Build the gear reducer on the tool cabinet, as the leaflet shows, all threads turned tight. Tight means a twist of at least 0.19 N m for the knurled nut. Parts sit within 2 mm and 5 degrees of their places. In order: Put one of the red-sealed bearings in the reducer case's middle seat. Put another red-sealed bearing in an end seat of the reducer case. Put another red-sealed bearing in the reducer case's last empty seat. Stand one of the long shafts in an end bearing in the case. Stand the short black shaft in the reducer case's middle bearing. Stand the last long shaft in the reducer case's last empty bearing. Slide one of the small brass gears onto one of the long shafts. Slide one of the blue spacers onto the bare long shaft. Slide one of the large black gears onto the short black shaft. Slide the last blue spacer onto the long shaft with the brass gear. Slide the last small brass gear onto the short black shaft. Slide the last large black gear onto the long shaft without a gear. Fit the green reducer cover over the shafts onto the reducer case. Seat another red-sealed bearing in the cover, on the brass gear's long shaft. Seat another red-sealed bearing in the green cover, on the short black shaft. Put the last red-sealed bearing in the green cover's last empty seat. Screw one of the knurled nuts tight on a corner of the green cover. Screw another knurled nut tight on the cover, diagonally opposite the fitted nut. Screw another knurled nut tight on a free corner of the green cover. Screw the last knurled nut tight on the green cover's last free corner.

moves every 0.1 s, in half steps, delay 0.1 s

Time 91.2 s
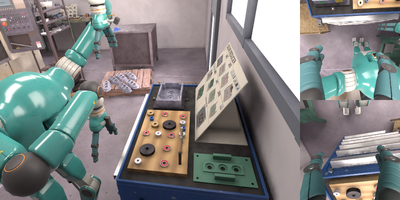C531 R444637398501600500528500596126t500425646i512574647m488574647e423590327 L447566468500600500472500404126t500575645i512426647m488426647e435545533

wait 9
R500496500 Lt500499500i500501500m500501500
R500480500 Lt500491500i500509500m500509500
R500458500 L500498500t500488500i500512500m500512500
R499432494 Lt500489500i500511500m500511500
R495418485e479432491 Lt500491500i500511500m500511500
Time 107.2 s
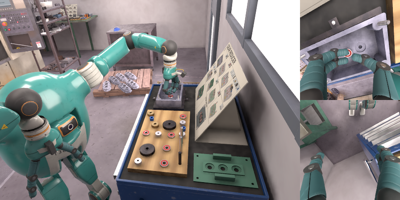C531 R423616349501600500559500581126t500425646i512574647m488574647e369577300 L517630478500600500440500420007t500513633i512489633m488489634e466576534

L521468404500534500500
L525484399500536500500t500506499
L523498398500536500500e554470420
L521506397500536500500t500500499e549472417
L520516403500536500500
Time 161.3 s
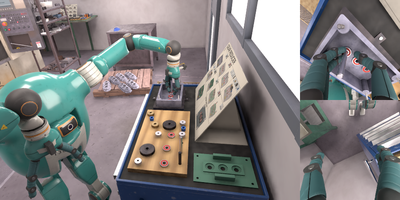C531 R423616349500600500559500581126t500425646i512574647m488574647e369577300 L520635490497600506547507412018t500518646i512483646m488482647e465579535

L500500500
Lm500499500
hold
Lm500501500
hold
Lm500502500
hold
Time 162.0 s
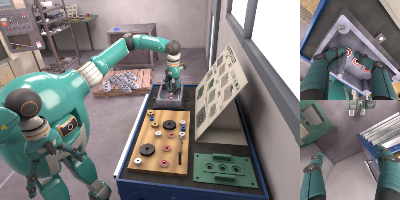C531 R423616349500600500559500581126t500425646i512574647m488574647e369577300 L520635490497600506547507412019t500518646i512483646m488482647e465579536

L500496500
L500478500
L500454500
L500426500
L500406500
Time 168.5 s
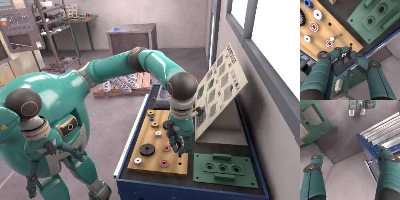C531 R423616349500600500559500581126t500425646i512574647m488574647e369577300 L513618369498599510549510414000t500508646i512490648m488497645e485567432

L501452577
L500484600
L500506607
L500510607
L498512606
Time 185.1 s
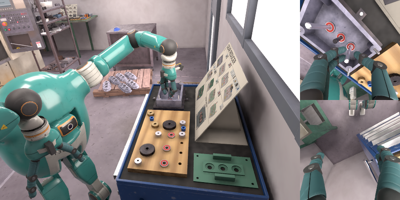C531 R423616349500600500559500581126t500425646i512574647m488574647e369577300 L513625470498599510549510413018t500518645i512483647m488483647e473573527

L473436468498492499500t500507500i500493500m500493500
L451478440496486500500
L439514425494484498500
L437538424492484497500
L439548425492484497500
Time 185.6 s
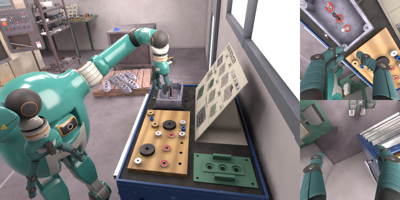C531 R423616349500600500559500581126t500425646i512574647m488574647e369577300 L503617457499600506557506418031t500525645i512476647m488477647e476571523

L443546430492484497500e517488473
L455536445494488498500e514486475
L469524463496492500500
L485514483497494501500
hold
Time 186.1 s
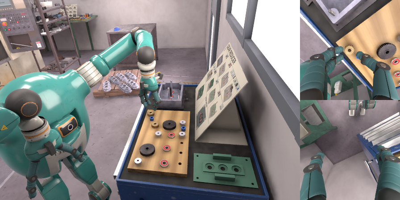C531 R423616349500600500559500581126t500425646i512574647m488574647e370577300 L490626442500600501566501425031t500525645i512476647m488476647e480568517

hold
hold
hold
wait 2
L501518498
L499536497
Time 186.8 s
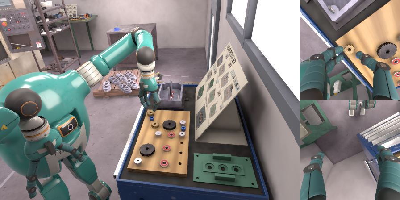C531 R423616349500600500559500581126t500425646i512574647m488574647e369577300 L490627442500600501566500425031t500525645i512476647m488476647e480568517

L499538497
L500530500
L500516500
hold
hold
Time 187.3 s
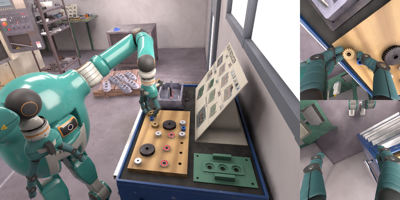C531 R423616349500600500559500581126t500425646i512574647m488574647e369577300 L490635442500600501566500425031t500525645i512476647m488476647e481569516

L500500500t500496500i500505500m500505500
Lt500495500i500506500
Li500506500m500505500
Lt500495500i500506500m500506500
Lt500499500i500506500m500506500
Lt500498499i500503499m500502499
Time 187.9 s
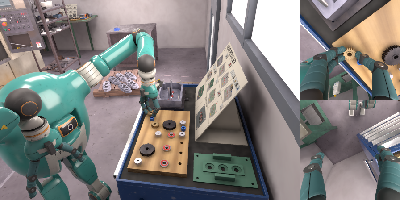C531 R423616349500600500559500581126t500425646i512574647m488574647e369577300 L490634442500600501566500425022t500520646i512482647m488481647e481569516

Lt500494498i500505498m500504498
Lt500488496i500507497m500506497
Lt500488496m500507497
Lt500488496i500508497m500508497
Li500509497
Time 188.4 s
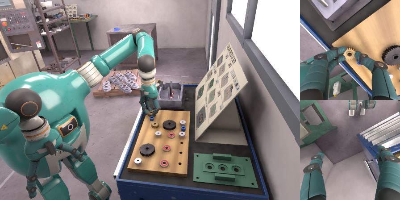C531 R423616349500600500559500581126t500425646i512574647m488574647e369577300 L491635442500600501566500425019t500519645i512483647m488482646e481569516

hold
hold
L502480501
L505460508
L515444529
L525438550
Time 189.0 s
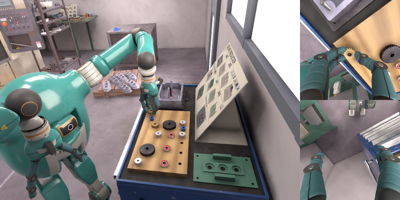C531 R423616349500600500559500581126t500425646i512574647m488574647e369577300 L491630443500600501566500425019t500519645i512483647m488482646e480569517

L534446565
L541458577500502500500
L545466581
L546472584500500500500
L544478586
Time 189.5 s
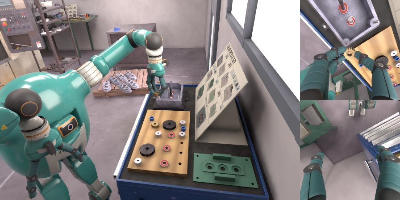C531 R423616349500600500559500581126t500425646i512574647m488574647e369577300 L501617460500600500566500425019t500519645i512483647m488482646e472574528

L544480586
L545482581
L542484575e486516515
L531488558
L521492537
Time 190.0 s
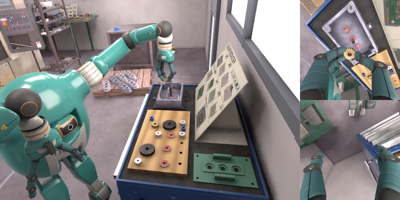C531 R423616349501600500559500581126t500425646i512574647m488574647e369577300 L513612483500600500566500425019t500519645i512483647m488482646e465578535

L511496519
hold
hold
hold
hold
hold
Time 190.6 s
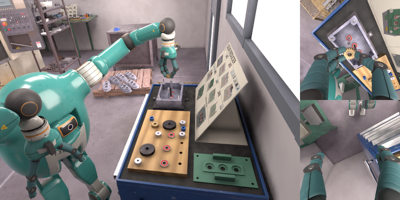C531 R423616349500600500559500581126t500425646i512574647m488574647e369577300 L516611488500600500566500425019t500519645i512483647m488482646e464579536

hold
L508508510
L516516520
L514524519
L510524511
L504520505
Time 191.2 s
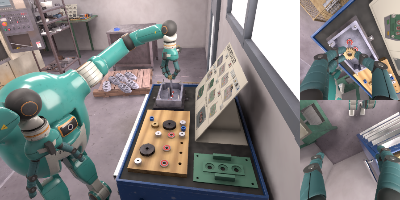C531 R423616349500600500559500581126t500425646i512574647m488574647e369577300 L518615492500600500566500425019t500519645i512483647m488482646e463579537

L500516500
L500510500
hold
hold
hold
L498514499
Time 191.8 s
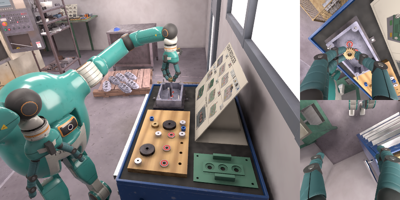C531 R423616349500600500559500581126t500425646i512574647m488574647e369577300 L518618492500600500566500425019t500519645i512483647m488483646e462580537

L498532499
L500546500
L500550500e494510506
L500548500e497512505
L501542498
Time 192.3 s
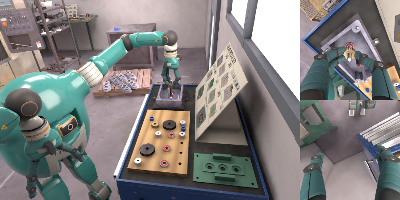C531 R423616349500600500559500581126t500425646i512574647m488574647e369577300 L518627492500600501566501425019t500519645i512483647m488483646e461581538

L500530500
L498522499t500491497i500507497m500506498
Lt500497499i500502499m500502499
L500502500t500501500i500499500m500499500
Lt500502500i500498500m500498500
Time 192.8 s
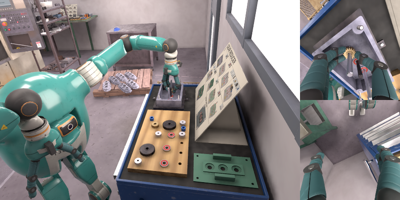C531 R423616349500600500559500581126t500425646i512574647m488574647e369577300 L518634492500600501566500425020t500519645i512482647m488482646e460582539

Lt500502500m500498500
Li500499500
hold
hold
Lt500499500
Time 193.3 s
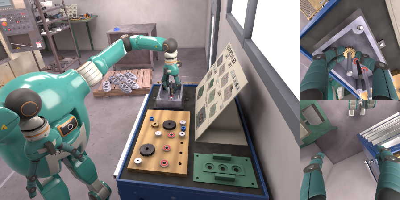C531 R423616349500600500559500581126t500425646i512574647m488574647e369577300 L518634492500600500566500425025t500522646i512480647m488480647e460582539

L500490500
L500470500
L500444500i500498500
L500420500i500499500
L494416487t500499500i500501500m500501500
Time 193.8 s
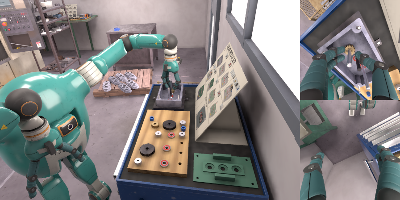C531 R423616349500600500559500581126t500425646i512574647m488574647e369577300 L518627492500600500566500425024t500521645i512480647m488480647e461581539

L481430459500496500500
L470458433502494501500
L462490416502492501500m500501500
L459512409500490500500
L459520409499490502500
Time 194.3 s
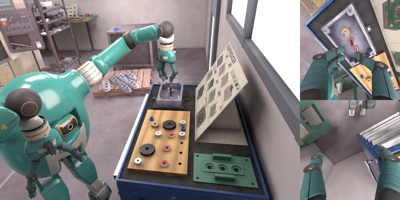C531 R423616349500600500559500581126t500425646i512574647m488574647e369577300 L512613479500600501569500428022t500520645i512481647m488480647e466576534

L459522409499490502500
L459522409500490500500
L459522409500490500500
L459522409499490502500
L460522410497492501500e537474443
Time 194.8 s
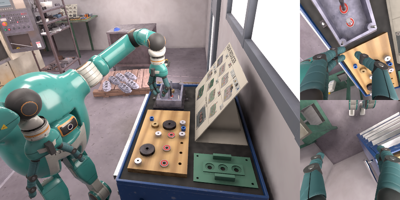C531 R423616349500600500559500581126t500425646i512574647m488574647e369577300 L501619454500600501576501434022t500520645i512481647m488481647e476571523

L463522414498492499500e534468436
L469522430500492500500
L479526455499494502500
L490522479
L497510493
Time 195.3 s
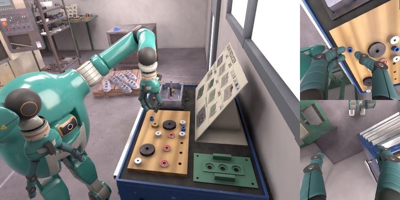C531 R423616349500600500559500581126t500425646i512574647m488574647e369577300 L492625434500600501580501440022t500520645i512481647m488481647e484565508

hold
hold
hold
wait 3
L499518497
L500536496
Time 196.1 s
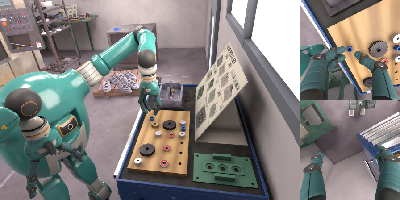C531 R423616349500600500559500581126t500425646i512574647m488574647e369577300 L491627433500600500580500440022t500520645i512481647m488481647e485565508

L502540497
L501530498
L500516500
L500506500
hold
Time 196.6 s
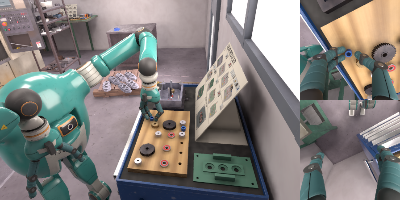C531 R423616349500600500559500581126t500425646i512574647m488574647e369577300 L492634432500600500580500440022t500520645i512481647m488481647e486567507

Lt500496500i500505500m500504500
Lt500495500i500506500m500505500
Lt500495500i500506500m500505500
Lt500495500i500506500m500505500
Lt500495500i500506500m500505500
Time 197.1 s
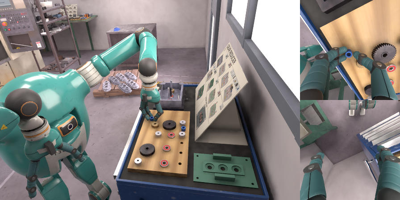C531 R423616349500600500559500581126t500425646i512574647m488574647e369577300 L492635432500600500580500440013t500516645i512486647m488485647e486567507

Lt500499500i500506499m500505500
Lt500497499i500503499m500502499
Lt500494497i500504497m500504498
Lt500490495i500506497m500505497
hold
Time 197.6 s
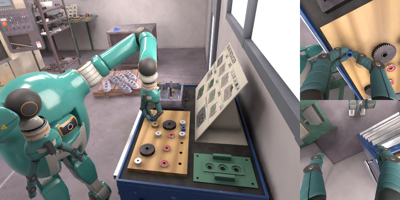C531 R423616349500600500559500581126t500425646i512574647m488574647e369577300 L492635432500600500580500440009t500515646i512489647m488487647e486567507

Lt500491497i500506498m500506498
Lm500507498
hold
hold
hold
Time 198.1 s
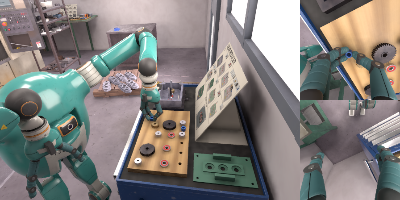C531 R423616349500600500559500581126t500425646i512574647m488574647e369577300 L492635432500600500580500440007t500513645i512489647m488487647e486567507

L502482504
L507462512
L520450532
L533448555
L541454572
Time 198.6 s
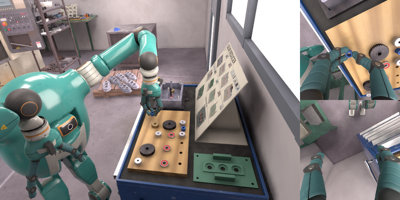C531 R423616349500600500559500581126t500425646i512574647m488574647e369577300 L494628435500600500580500440007t500513645i512489647m488487647e484567510

L545460577
L547464578
L547464578
L545466577
L543468570
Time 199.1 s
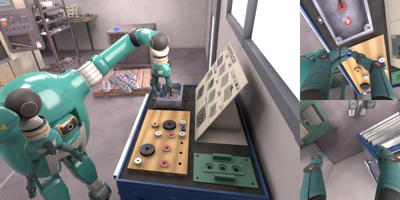C531 R423616349500600500559500581126t500425646i512574647m488574647e369577300 L506617456499600500580500440007t500513645i512489647m488487647e475571524

L532476554
L520484535
L511492516
hold
hold
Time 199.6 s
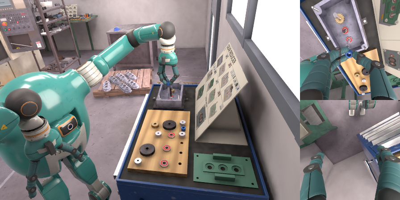C531 R423616349500600500559500581126t500425646i512574647m488574647e369577300 L514611469499600500580500440007t500513645i512489647m488487647e472573528

hold
L500500500
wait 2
L500510507m500508497
L500522514
L500526512
